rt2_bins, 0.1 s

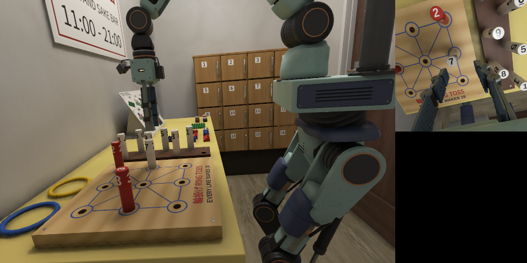R 494 122 147, 2 0 -100, 17 -99 0, 56. Base. Camera 232 685 255, 20 -95 -24, -98 -19 -8

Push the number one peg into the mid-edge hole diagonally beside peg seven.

0 121 112 128 128 128 128 152 128 128 128
